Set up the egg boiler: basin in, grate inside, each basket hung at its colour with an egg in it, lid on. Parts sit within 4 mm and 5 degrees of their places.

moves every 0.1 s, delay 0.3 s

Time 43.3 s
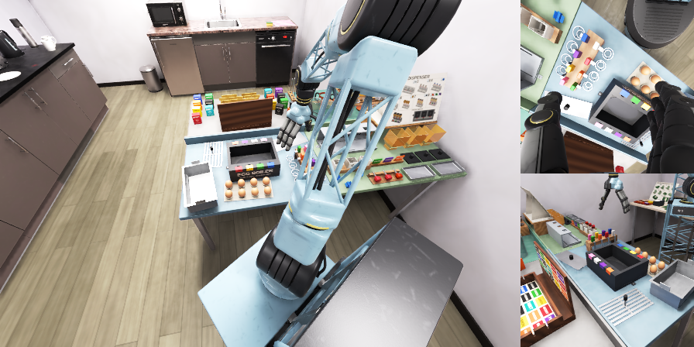C551 R544652433500600500424500435152t500408676i530590678m500590678r470590678e547517338

hold
R500503500
R500510500e500509500
R500518500e500518500
R499522500e500522500
R499521500e500521500
R500517500e499520498
R500510500e499513498
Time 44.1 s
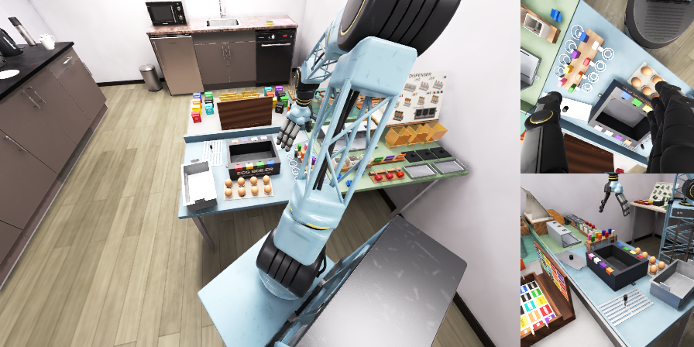C551 R544653433500600500424500435152t500408676i530590678m500590678r470590678e547516338

hold
R500499500
hold
hold
hold
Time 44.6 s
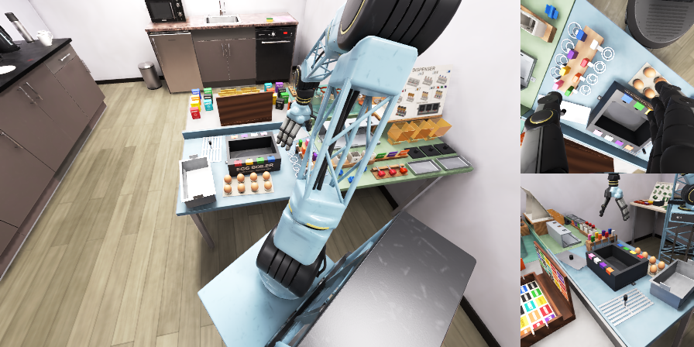C551 R544652433500600500424500435152t500408676i530590678m500590678r470590678e547517338

hold
R500499500e499504497
Re498508494
Re496511492
Re496512492
Re496513492
Re496513492
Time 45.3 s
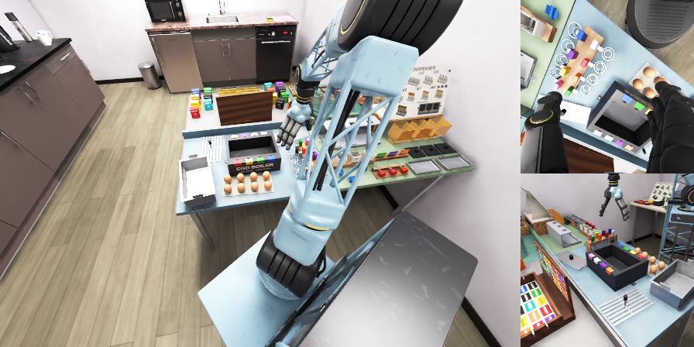C551 R544648433500600500424500435152t500408676i530590678m500590678r470590678e546516336

R500500499e497512493
R500501500e498510495
Re499506498
hold
hold
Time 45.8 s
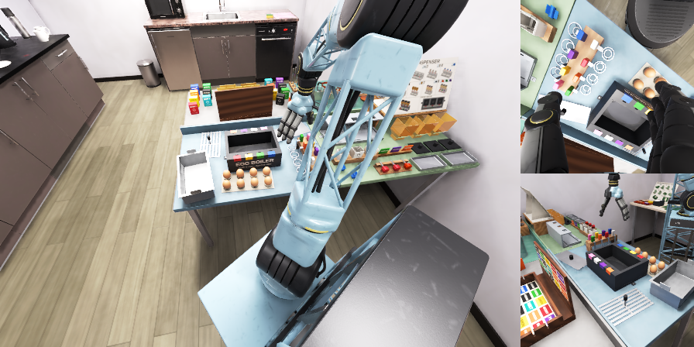C551 R544640433500600500424500435152t500408676i530590678m500590678r470590678e544515332

hold
hold
hold
Re495500500
hold
Re491499501
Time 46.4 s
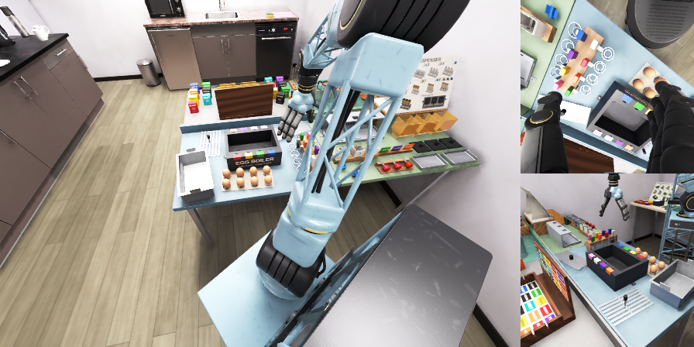C551 R544639433500600500424500435152t500408676i530590678m500590678r470590678e544514332

hold
R497500501500502500500t500503500i500497500m500497500r500497500e491499501
R493500502500507500500t500506500i500494500m500494500r500494500
R486499506500514500500t500509500i500491500m500491500r500491500
R479499509500521500500t500510500i500490500m500490500r500490500
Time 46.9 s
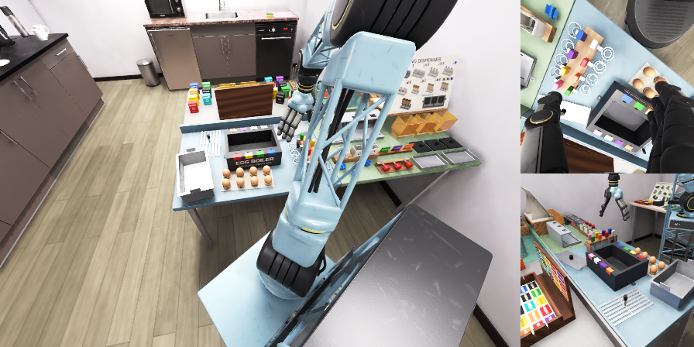C551 R543639433500600500423500436152t500408676i530590678m500590678r470590678e540513332

R473499511500527500500t500510499i500490499m500490499r500490499
R469499513500531500500t500508499i500489499m500489499r500489499
R467498514500532500500t500507500i500489500m500489500r500489500e490503512
R468499513500531500500t500506500i500489500m500489500r500489500e498504512
R470499513500531500500t500507500i500494500m500494500r500494500e500505512
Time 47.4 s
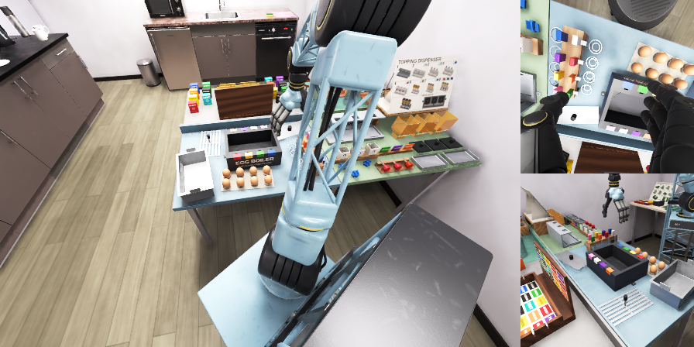C551 R530638439500600500402500479125t500423676i530572678m500572678r470572678e534514336

R470499512500531500500t500508500i500495500m500495500r500495500e502507512
R469498513500530500500t500508499i500496500m500496500r500496500e503507512
R470499513500530501500t500499500i500498500m500498500r500498500e502507513
R470499513501531501500t500498500e502508514
R469499512501531500500t500500499i500499500m500499500r500499500e504509515
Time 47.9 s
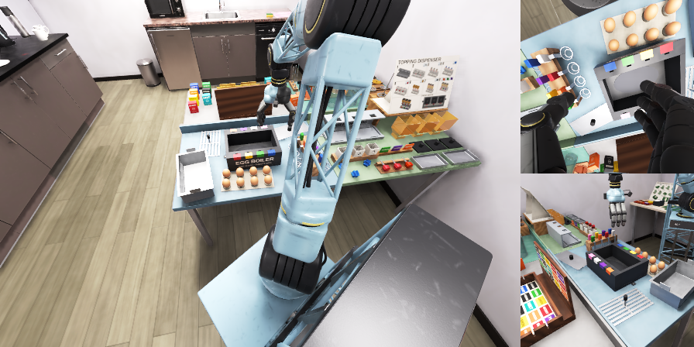C551 R513637446500600499407501536106t500433676i530562678m500562678r470562678e534518343

R470498513500531500500t500506500e506510517
R470499513500530501500t500511500i500495500m500495500r500495500e506512519
R470499513500530501500t500520500i500490500m500490500r500490500e505513518
R471499512500530500500t500501500i500499500m500499500r500499500e504513518
R472499511500528500500t500497500i500503500m500503500r500503500e503513518
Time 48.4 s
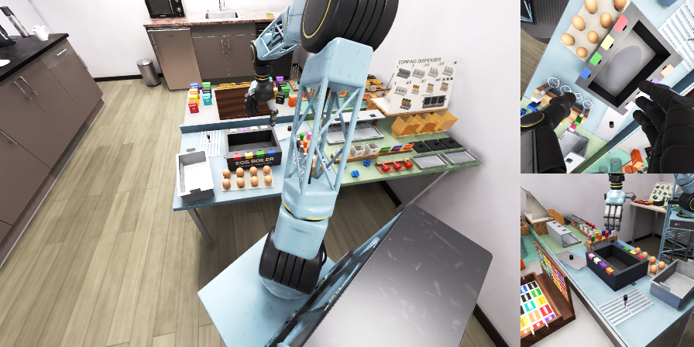C551 R498637452500600500437500577102t500435676i530561678m500561678r470561678e535523352

R476500510501524500500e503512516
R483499507501518501500e504510512
R490499504500511501500e504507508
R496499502i500501500m500501500r500501500e503503504
hold
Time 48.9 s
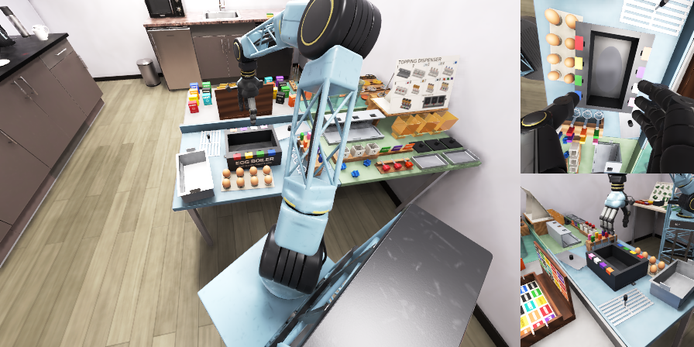C551 R485636458500600500479500598099t500438676i530560678m500560678r470560678e537529361

hold
hold
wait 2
R502500500 B500500502
R503500501 B500500504
R503500501500501500500 B500500506
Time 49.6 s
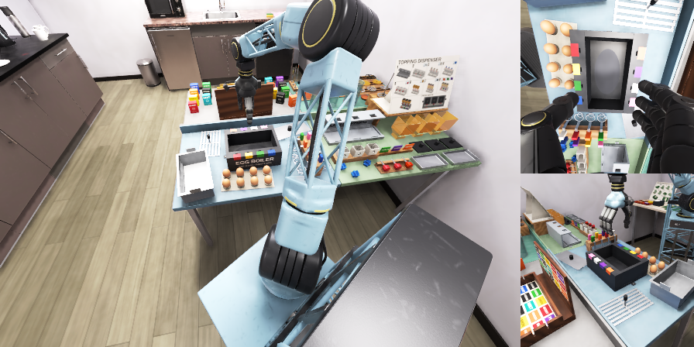C551 R484636458500600500483500599100t500437676i530561678m500561678r470561678e537530362

R505500501 B500500508
R507500501500501500500 B500500511
R510500502500502500500 B500500513
R512500503 B500500514
R515500503500502500500 B500500515
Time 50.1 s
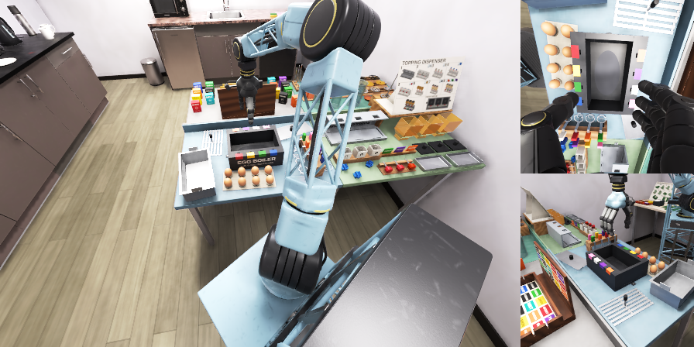C551 R487636459500600500484500599100t500437676i530561678m500561678r470561678e539530362

R518500503500503500500 B500500517
R519500503500503500500 B500500519
R521500504500503500500 B500500521
R523500504500504499500 B500500521
R525500503500504499500e511501497 B500500522
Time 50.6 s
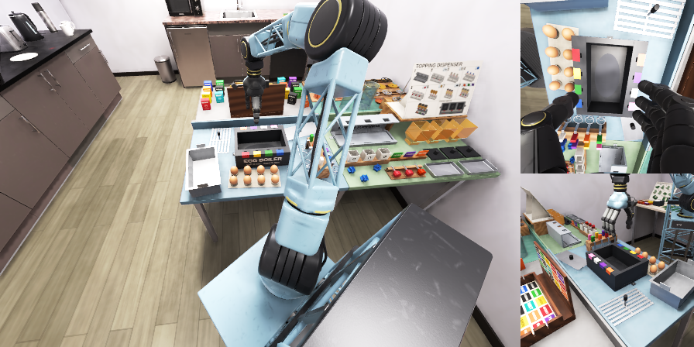C551 R495636461499600500488500599100t500437676i530561678m500561678r470561678e541530361

R527500503500504500500 B500500523
R529500503500504500500 B500500524
R528499503500504500500 B500500524
R529499502500505500500 B500500524
R531500502500505500500 B500500524
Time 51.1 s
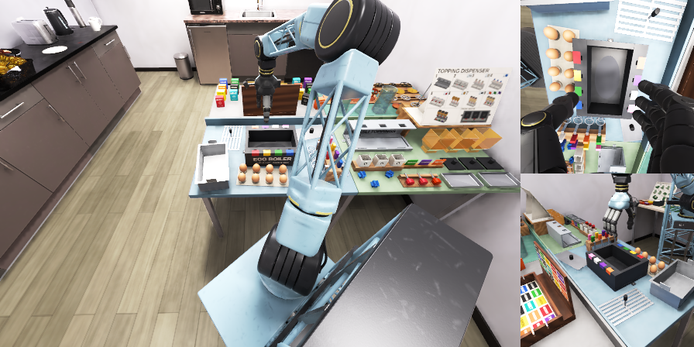C551 R510636463500600500497500600100t500437676i530561678m500561678r470561678e547530359

R532500502500505500500 B500500524
R531500501500505500500 B500500524
R531500500500504499500 B500500523
R530500500500504499500e512501495 B500500522
R529499500500505500500 B500500521
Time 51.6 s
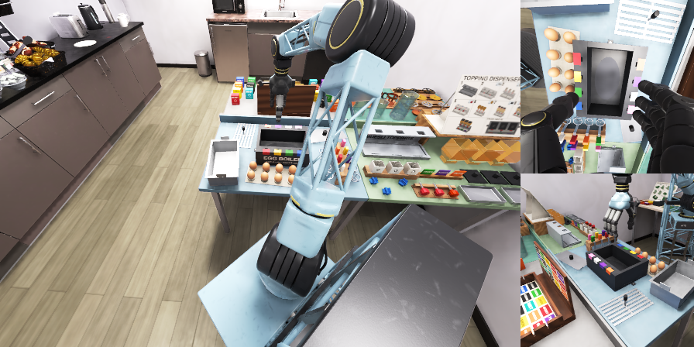C551 R525636464499600500505500600100t500437676i530561678m500561678r470561678e551530357

R529500499500505500500 B500500520
R527500498500504500500 B500500519
R525500498500503500500 B500500517
R524500498500503500500 B500500516
R523500497500504500500 B500500514
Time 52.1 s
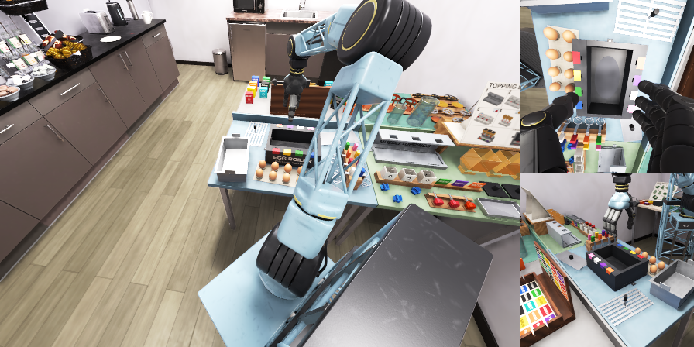C551 R542636463500600500514500599100t500437676i530561678m500561678r470561678e557530355

R520500497500504500500 B500500512
R519500497500503499500 B500500510
R516500498500502499500 B500500508
R513499498500502500500 B500500506
R511499498 B500500504
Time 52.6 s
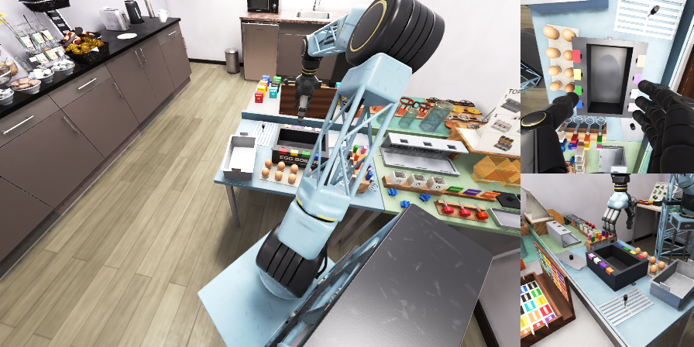C551 R553636462500600500519500598100t500437676i530561678m500561678r470561678e560530353

R509500499500501500500
R506500499500501500500
R505500499
hold
R502500500
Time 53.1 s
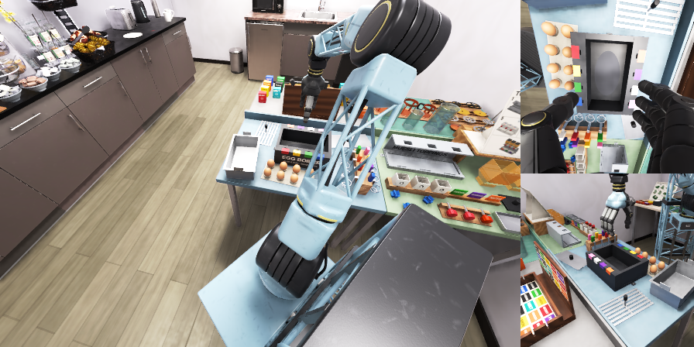C551 R558636461500600500522500598100t500437676i530561678m500561678r470561678e562530352

hold
R501500500500501500500
Re503501499
hold
hold
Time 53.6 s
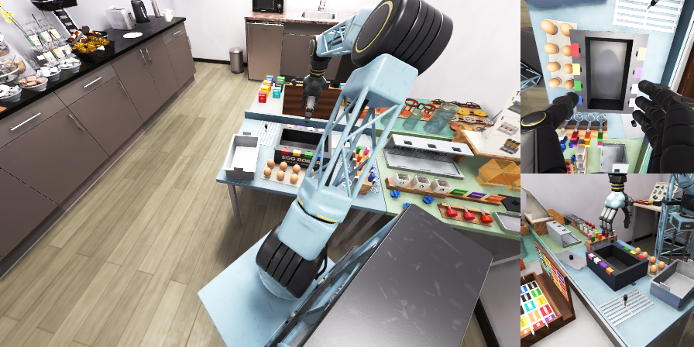C551 R559636461500600500523500597100t500437676i530561678m500561678r470561678e562530352

R500500500
Re506503500
Re514506499
Re519508498
Re520509498
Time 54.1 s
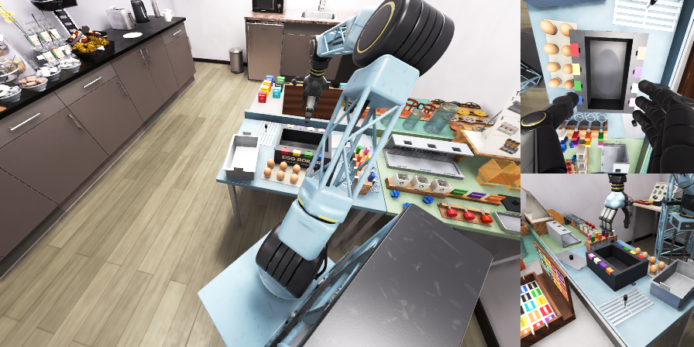C551 R559636461500600500523500597100t500437676i530561678m500561678r470561678e564531352

Re520510499
Re520511499
Re520512500
Re520512500
Re520513500
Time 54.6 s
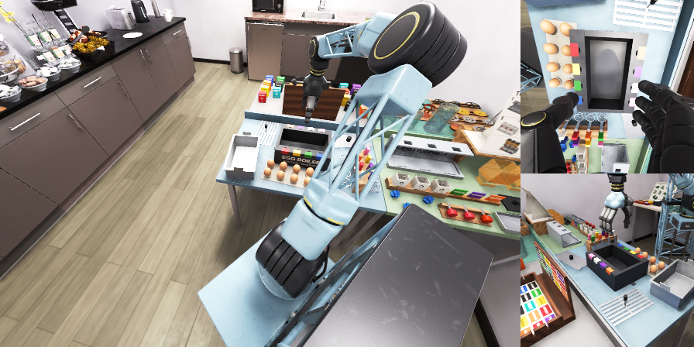C551 R559636461500600500523500597100t500437676i530561678m500561678r470561678e574536351

Re520515500
Re520516501
R495502499500503500500t500504500i500496500m500496500r500496500e513511501
R486505497500507500500t500507500i500493500m500493500r500493500e501502502
R472510495500513500500t500510500i500490500m500490500r500490500e490495504
